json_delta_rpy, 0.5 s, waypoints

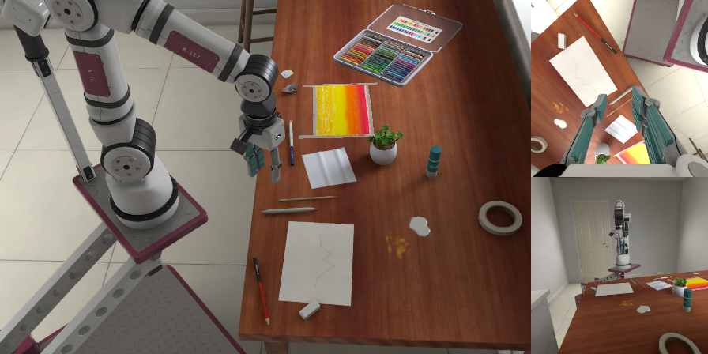R 502 -267 229, -1 0 -100, -23 97 0, 40. Camera -1 -1014 1162, 38 57 -73, 78 -62 -7

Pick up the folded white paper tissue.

{"arm": {"position": {"x": 171.8, "y": 45.9, "z": -57.3}, "rotation": {"roll": -0.1, "pitch": -0.4, "yaw": 24.9}}}
